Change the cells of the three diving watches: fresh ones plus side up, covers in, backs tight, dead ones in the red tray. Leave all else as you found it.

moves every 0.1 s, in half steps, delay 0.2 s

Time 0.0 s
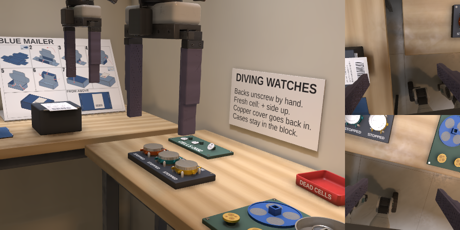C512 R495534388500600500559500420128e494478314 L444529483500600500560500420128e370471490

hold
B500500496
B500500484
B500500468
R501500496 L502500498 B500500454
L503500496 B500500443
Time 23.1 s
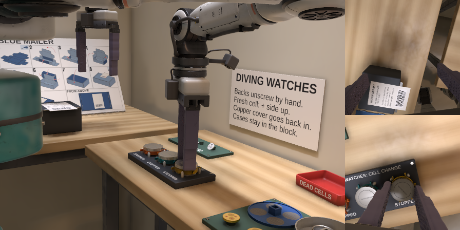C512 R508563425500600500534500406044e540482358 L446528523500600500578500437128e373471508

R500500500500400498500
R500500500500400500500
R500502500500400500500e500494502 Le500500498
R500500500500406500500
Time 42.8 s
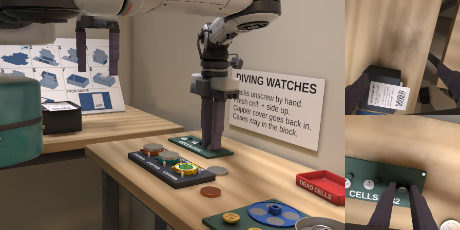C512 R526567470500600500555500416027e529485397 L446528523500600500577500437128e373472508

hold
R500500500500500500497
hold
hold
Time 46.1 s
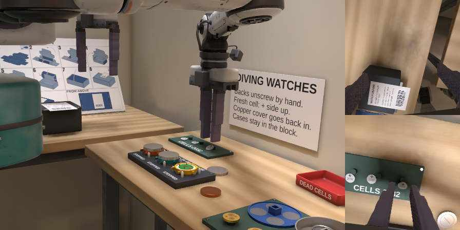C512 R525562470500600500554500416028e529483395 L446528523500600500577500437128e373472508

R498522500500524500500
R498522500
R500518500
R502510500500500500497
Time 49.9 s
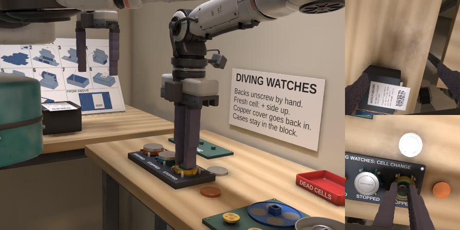C512 R508563425500600500553500415020e540481359 L446528523500600500577500437128e373472508

hold
hold
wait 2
R503482494
R511468484500500500519
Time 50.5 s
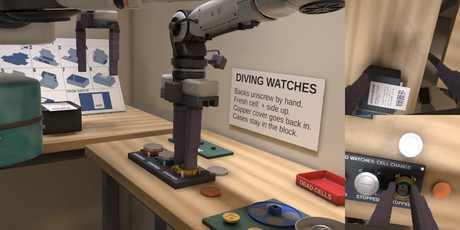C512 R508564426500600500553500415027e540481359 L446528523500600500577500437128e373472508

R527476458
R542494434
R542508432
R534518445
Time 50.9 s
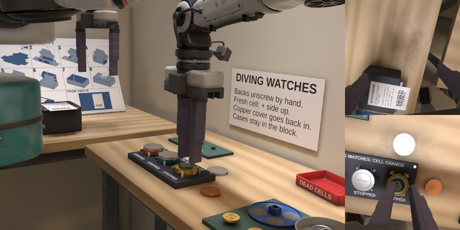C512 R512559419500600500553501416037e540480347 L446528523500600500578500437128e373472508

R522522465
R511520482
R505516493
R502510498
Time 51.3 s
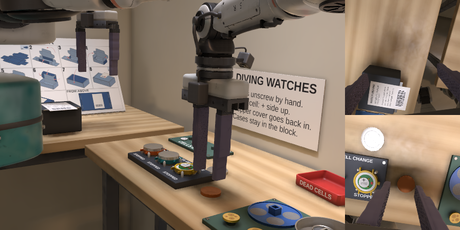C512 R518563409500600500553501416046e538483337 L446528523500600500577500437128e373472508

R500504500
hold
hold
hold
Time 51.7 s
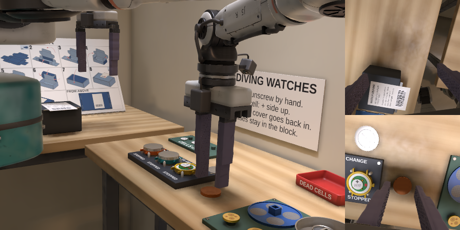C512 R519565408500600500553500415046e538483337 L446528523500600500578500437128e373472508

R500512500
R500524500
R500524500
R500516500
R500510500
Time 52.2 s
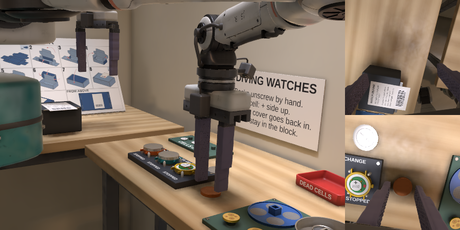C512 R519568408500600500554500416046e538484337 L446528523500600500577500437128e373472508

R500506500
hold
hold
R500500500500500500495
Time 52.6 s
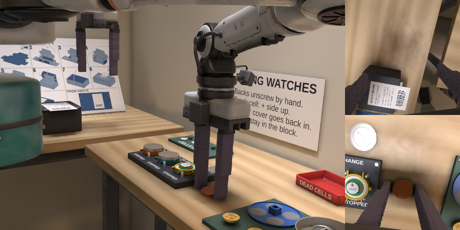C512 R519570408500600500553500416046e538485338 L446528523500600500577500437128e373472508

hold
hold
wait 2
R500500500500500498495
hold
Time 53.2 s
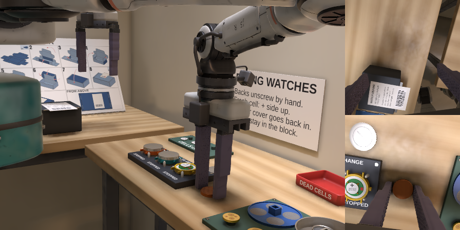C512 R519570408500600500553500416041e538485338 L446528523500600500577500437128e373472508

R500500500500500500495
hold
hold
hold
hold
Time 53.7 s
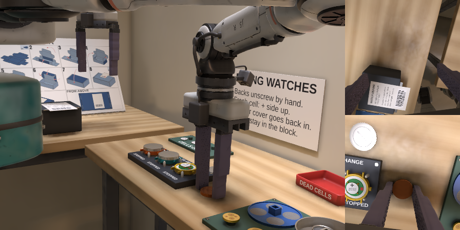C512 R519570408500600500553500416038e538485338 L446528523500600500577500437128e373472508

R497476504e501484504 Le500502500
R492450513
R475440538
R459446562
R456470569
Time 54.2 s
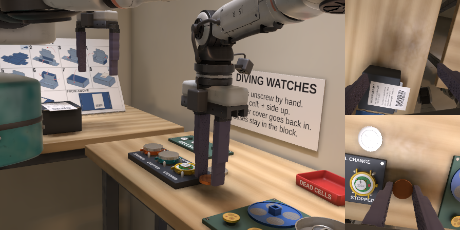C512 R516561412500600501553500415038e539481341 L446528523500600500577500437128e373472508

R461498560
R475518536
R489524516
R497520504
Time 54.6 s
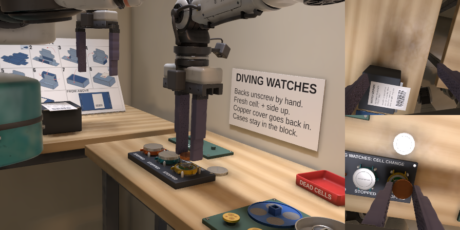C512 R508559424500600499553499416038e540479358 L446528523500600500578500437128e373472508

R500514500
R500510500
R500508500
R500506500
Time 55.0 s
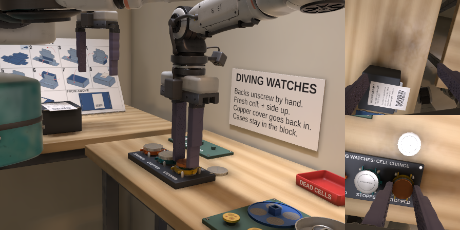C512 R508563425500600500553500415038e540481358 L446528523500600500577500437128e373472508

R500504500500500500510
R500502500500500500509
hold
hold
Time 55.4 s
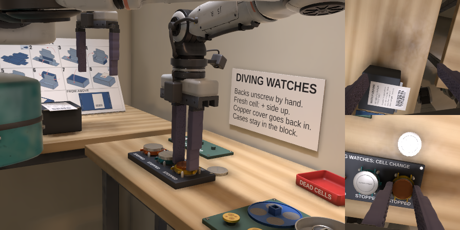C512 R508564425500600500553500415038e540481359 L446528523500600500577500437128e373472508

hold
hold
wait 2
R506482503
R517466509500500500507e498478500
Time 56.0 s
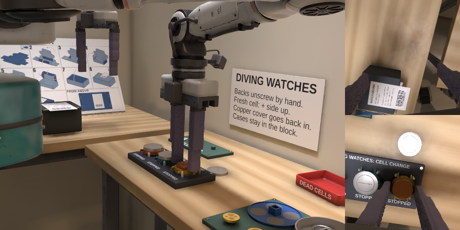C512 R508564425500600500553500415047e540481359 L446528523500600500577500437128e373472508

R544472528
R570490542
R570510542
R555520532
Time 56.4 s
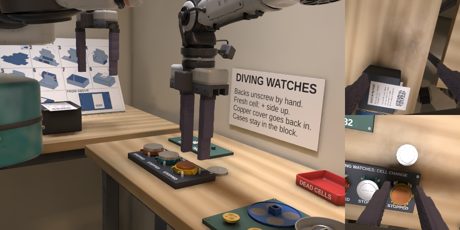C512 R517559431500600500553500416049e540479360 L446528523500600500578500437128e373472508

R535524520
R518522511
R507516505
R502510500
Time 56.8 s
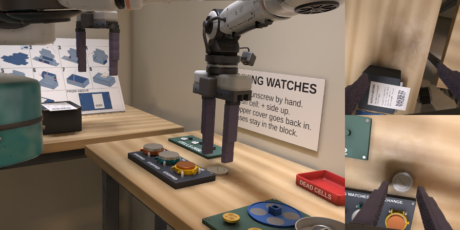C512 R525563436500600500553500415054e540481363 L446528523500600500577500437128e373472508

hold
hold
hold
R500512502
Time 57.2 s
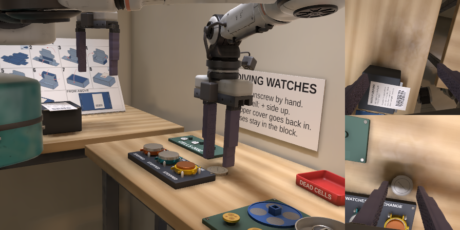C512 R526565436500600500553500416054e540482363 L446528523500600500577500437128e373472508

R498524502
R498524500
R500518500
R500510500
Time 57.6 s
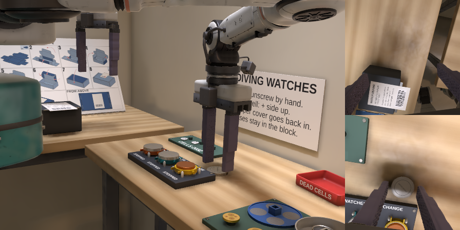C512 R525568436500600500553500416054e540483364 L446528523500600500577500437128e373472508

R500506500
hold
hold
R500500500500500500460
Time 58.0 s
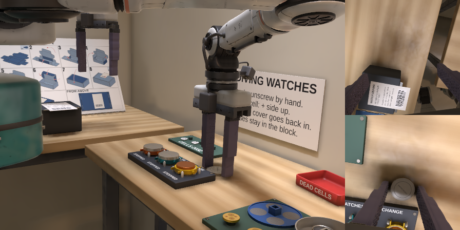C512 R525570436500600500553500415054e540484364 L446528523500600500577500437128e373472508

R500500500500500500460
R500500500500500500460
hold
R500500500500500500490
R500500500500500500490
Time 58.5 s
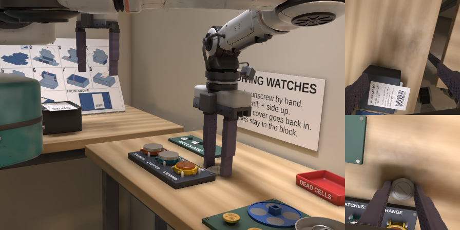C512 R525570436500600500553500416044e540484364 L446528523500600500577500437128e373472508

R500500500500500500490
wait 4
R498474500
R491448494
R463440479e499468484
R435450463 Le500498500
R431472456e499486482
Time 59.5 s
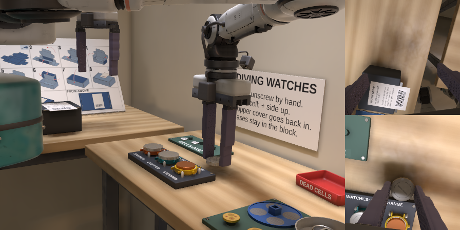C512 R522561434500600501554501416044e540480362 L446529523500600500578500437128e373473508

R438494461
R458512473
R478516486
R491516494498504502500
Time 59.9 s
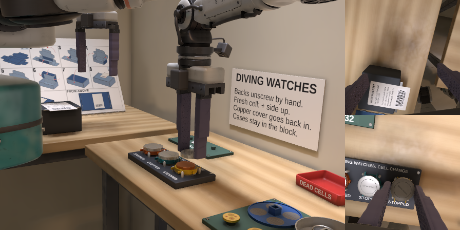C512 R509558426501600501553500415044e540479358 L446528523500600500577500437128e373473508

R496512499500508500500
R500510502500516500500
R500506500500524500500
R500504500500534500500
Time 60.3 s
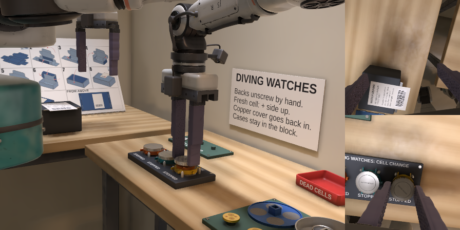C512 R508561425500600500548500412044e540480359 L446528523500600500577500437128e373473508

R500504500500542500500
R502504500500546500500
R500502500502542500500
R500500500502526500500
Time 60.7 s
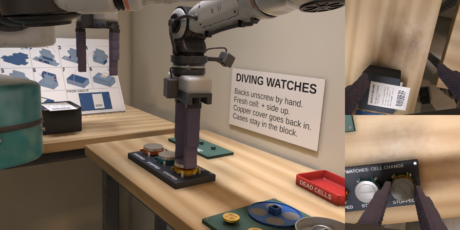C512 R508562425500600499519499402044e540481359 L446528523500600500577500437128e373473508

R500500500500508500500
hold
hold
R500502500
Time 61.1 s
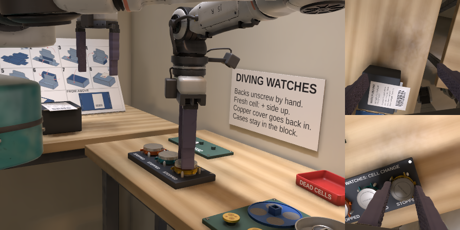C512 R508563425500600500508500400044e540481359 L446528523500600500577500437128e373473508

R500504500500506500500
R500504500500542500500e499496504
R500502500500580500500
R500502500500598500500
R500502500500600500500
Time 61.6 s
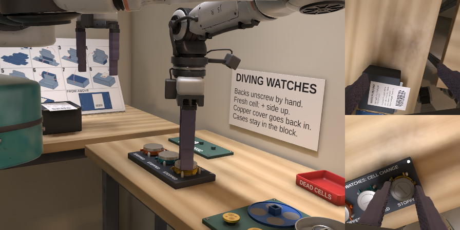C512 R508563425500600500486500401044e540481359 L446528523500600500577500437128e373472508

R498502500500600500500e500498502
R498502500500602500500
R498502500500602500500
R498502500500600500500
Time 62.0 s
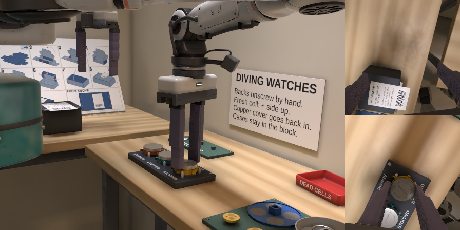C512 R508563425500600500421500438044e540481359 L446528523500600500577500437128e373472508

R498502500502600500500
R498502500502600500500e501498496
R498502500500600500500
R498502500500600500500
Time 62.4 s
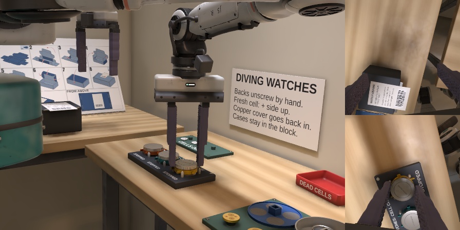C512 R508563425500600500401500511044e540481359 L446528523500600500577500437128e373472508

R498502500500600500500
R498502500500600502500e500500498
R496502499500600502500
R496502499500600500500
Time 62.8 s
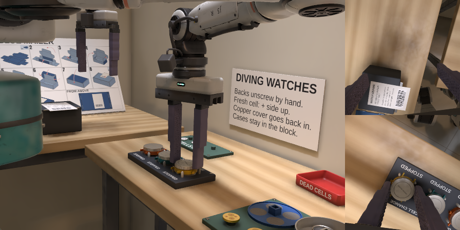C512 R508563425501600500435501576044e540482359 L446528523500600500578500437128e373472508

R496502499500600500500
R496502499500600500500e500500502
R496502499500600500500
R496502499500594502510
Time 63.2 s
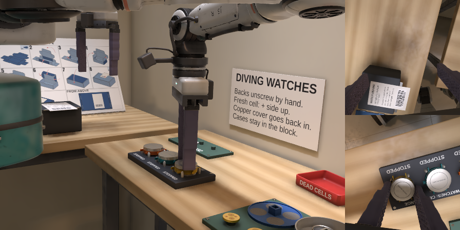C512 R508563425501600500506500600044e540482359 L446528523500600500577500437128e373472508

R496502501502558502507
hold
R498502502500502500500
hold
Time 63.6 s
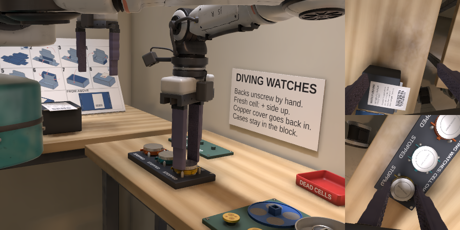C512 R508563425501600500557500582044e540483358 L446528523500600500577500437128e373473508

hold
R500498498500492502500
R500498500500456502500
R500500500500418500500e500492500
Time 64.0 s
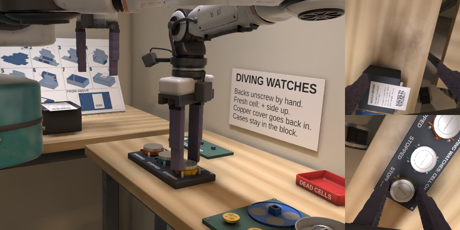C512 R508563425500600500557500582051e540483359 L446528523500600500577500437128e373473508

R500502500500400500500
R500500500500396500500
R500500500500396500500
R500500500500396500500e500494502
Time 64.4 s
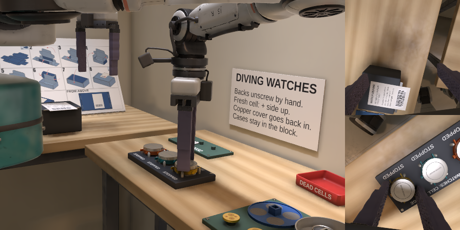C512 R508563425500600500499500600051e540482359 L446528523500600500577500437128e373473508

R500500500500398500500
R500498502502398500500
R500500500500396500500
R500500500500396500500
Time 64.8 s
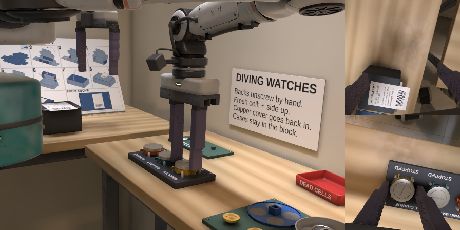C512 R508563425500600500429500570051e540482359 L446528523500600500577500437128e373472508

R500500500500396500500e500494498
R500500500500398500500
R500500500500398500500
R500500500500396500500
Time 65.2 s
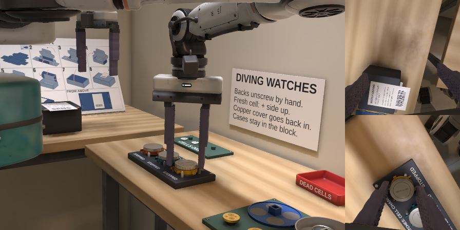C512 R508563425500600500400500498051e540481359 L446528523500600500577500437128e373472508

R500500500500396500500e500496500
R500500500498398500500
R500500500498398500500
R500502500500396502500
